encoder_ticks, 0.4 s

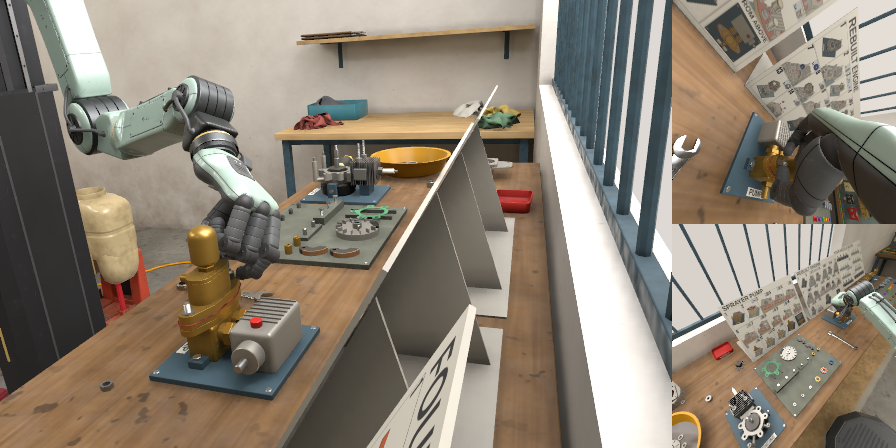R joints 23 11 93 -25 -62 -12, 587 -319 85, -15 -50 -85, 95 -32 2, 9, tips 22 37 128, 24 76 131, 8 52 90, -13 48 79. Torso joints 739. Base. Camera 936 -872 363, -32 89 -32, 95 31 -7
2311,2178,3101,1765,1339,1916,9,22,37,128,24,76,131,8,52,90,-13,48,79,739,0,0,2048

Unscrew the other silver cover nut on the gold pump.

2311,2178,3101,1765,1339,1916,0,22,41,128,25,68,131,8,53,89,-13,49,79,739,0,0,2048
